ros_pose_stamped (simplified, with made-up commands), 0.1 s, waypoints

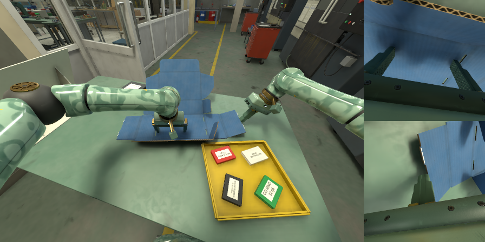R 581 -286 39, -1 43 -90, -1 90 43, 0. L 535 47 17, 26 0 -97, -1 100 0, 110. Base. Head 0 46. Camera 180 -2 440, 70 0 -72, 0 -100 0
right_pose: {position: {x: 0.5805, y: -0.2863, z: 0.0386}, orientation: {x: 0.008, y: -0.976, z: -0.219, w: 0.005}}
right_gripper: {position: 0.0000}
left_pose: {position: {x: 0.5347, y: 0.0468, z: 0.0169}, orientation: {x: -0.007, y: 0.991, z: 0.001, w: 0.131}}
left_gripper: {position: 0.1095}
base: {forward: 0.0000, left: 0.0000, turn_left: 0.000}
head: {pan: -0.001, tilt: 0.803}

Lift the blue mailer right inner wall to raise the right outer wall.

right_pose: {position: {x: 0.5818, y: -0.2751, z: 0.0428}, orientation: {x: 0.008, y: -0.967, z: -0.256, w: 0.004}}
left_pose: {position: {x: 0.5353, y: 0.0461, z: 0.0064}, orientation: {x: -0.006, y: 0.992, z: -0.002, w: 0.126}}
left_gripper: {position: 0.1097}
base: {forward: -0.0001, left: 0.0000, turn_left: 0.000}
head: {pan: 0.001, tilt: 0.803}
